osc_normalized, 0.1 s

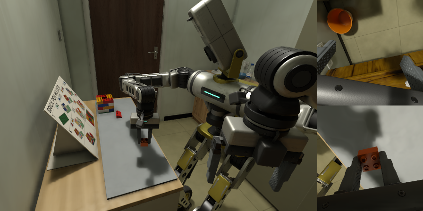R 366 -103 888, 0 0 -100, 86 -51 0, 30. L 400 300 1075, 0 0 -100, -75 66 0, 110. Base. Camera 677 380 1331, -55 -71 -43, -81 59 6

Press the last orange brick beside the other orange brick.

[-0.013, -0.146, 0.036, -0.001, 0.001, -0.073, 1.00, 0.000, 0.000, 0.000, 0.000, 0.000, 0.000, -1.00, 0.000, 0.000, 0.000]
